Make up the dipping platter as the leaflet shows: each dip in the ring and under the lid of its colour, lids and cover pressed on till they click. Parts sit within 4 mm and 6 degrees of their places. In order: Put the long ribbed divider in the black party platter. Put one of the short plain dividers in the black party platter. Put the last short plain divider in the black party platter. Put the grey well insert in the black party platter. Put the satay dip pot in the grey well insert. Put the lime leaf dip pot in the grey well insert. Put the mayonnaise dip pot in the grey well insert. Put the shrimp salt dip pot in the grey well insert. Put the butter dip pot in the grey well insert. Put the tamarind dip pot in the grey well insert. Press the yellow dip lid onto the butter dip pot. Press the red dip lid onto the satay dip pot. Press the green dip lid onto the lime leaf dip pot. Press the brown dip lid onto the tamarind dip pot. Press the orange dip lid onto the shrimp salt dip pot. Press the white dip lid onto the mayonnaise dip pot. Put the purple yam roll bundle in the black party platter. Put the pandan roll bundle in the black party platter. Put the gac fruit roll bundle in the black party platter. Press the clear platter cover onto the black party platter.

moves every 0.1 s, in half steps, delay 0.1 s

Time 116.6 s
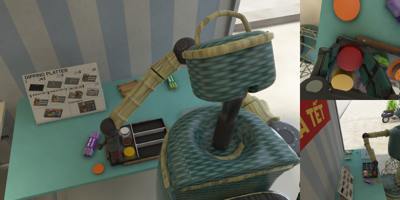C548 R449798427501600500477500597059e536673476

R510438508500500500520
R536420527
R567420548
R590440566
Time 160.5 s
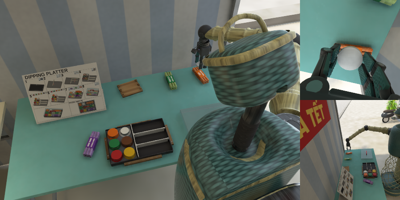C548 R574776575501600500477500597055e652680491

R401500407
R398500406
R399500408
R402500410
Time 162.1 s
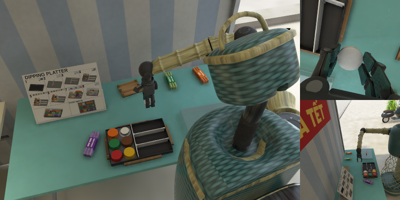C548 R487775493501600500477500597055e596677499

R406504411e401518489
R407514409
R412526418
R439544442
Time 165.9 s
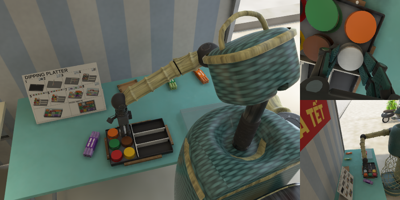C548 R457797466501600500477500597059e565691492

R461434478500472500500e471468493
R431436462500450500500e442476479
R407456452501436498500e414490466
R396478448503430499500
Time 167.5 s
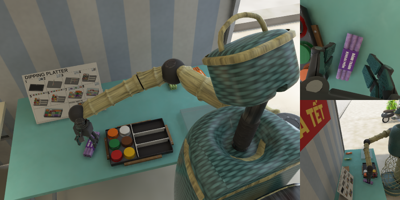C548 R411791442500600501402500521075e522696468

R506538533
R504536523
R501524509
R500512500502500501464
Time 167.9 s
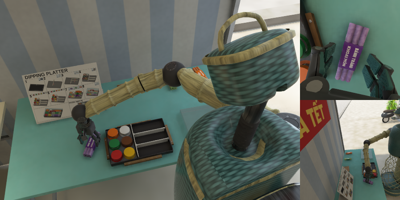C548 R412799448501600499402501521075e523701468

hold
hold
hold
R500502500
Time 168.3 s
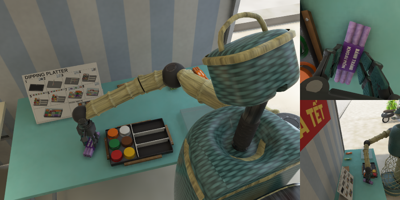C548 R412800448501600500402500521046e523701468

hold
R499496497500500500492
R501470498
R504438500
R520410497500506500500
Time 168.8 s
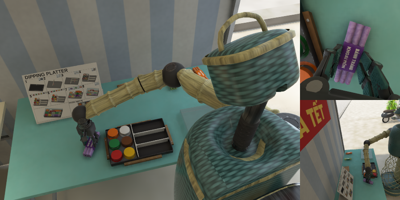C548 R412798448501600500402500521045e523699469

R543398494498516499500
R576410492498528499500
R601438489498538499500e587450558
R617466486498544499500e590466555
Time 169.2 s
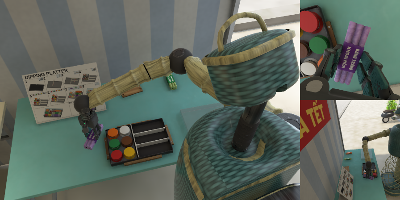C548 R422778447500600501405500532045e533685477

R624484485499548497500e595474553
R628498482497548497500
R626496485499548497500
R629500484499548497500
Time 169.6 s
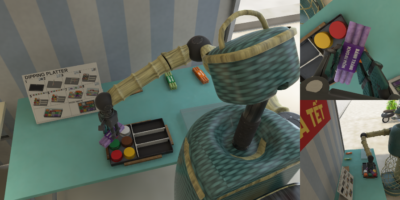C548 R451773444500600501425499566045e558677491

R629502484499548497500
R629506484498548499500e601498527
R625512483498548499500e600506525
R621530483497546497500e591518519
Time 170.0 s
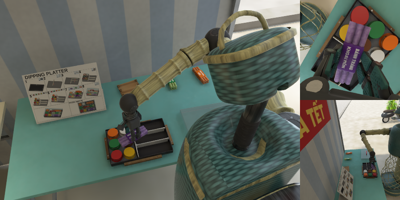C548 R479774440499600501453499588045e580676497

R607544486499542497500e580522515
R571558489499528497500
R534552496498512499500
R510534497
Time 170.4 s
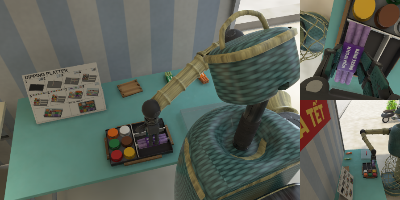C548 R497782438500600500476500597045e591680499

R501510498
hold
hold
hold
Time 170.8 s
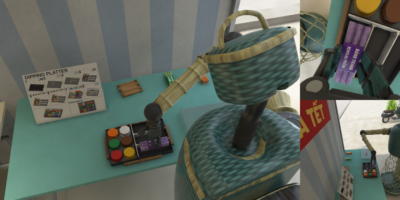C548 R499787438500600500477501597045e592683499

R498500499
R497500497
R497500497
hold
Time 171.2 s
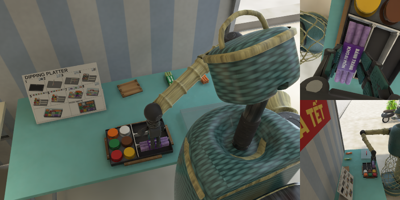C548 R498787438500600500477501597045e591683499

R498498499
hold
hold
R501522503503502499500
R502544505
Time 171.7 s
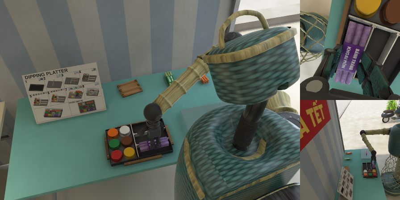C548 R498788438501600500477500597045e591684499

R503552503e497540497
R500544504e499534497
R500528500
R500510500502500501510
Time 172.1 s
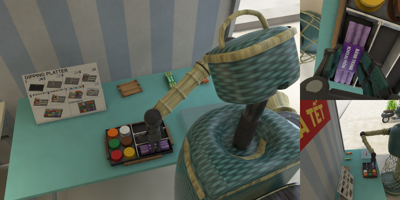C548 R499798438501600501478500597045e590690498

R500500500500500500503
R500494500
R499468502500502500500
R503438510500504500526
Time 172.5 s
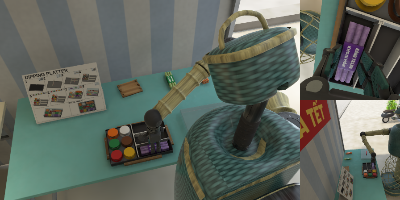C548 R499795439501600501478500598049e590688498

R508420540500514500500e545448507
R515420575500524500500
R523442604500532500500
R524464619500538500500e577474500
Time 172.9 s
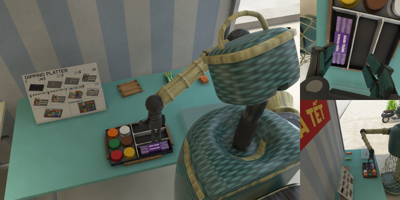C548 R501780450500600501491499600075e599680499

R524484624500542500500e572490498
R525496626500542500500e568498497
R526500629500540500500e560502496
R528498630501542498500e549500496
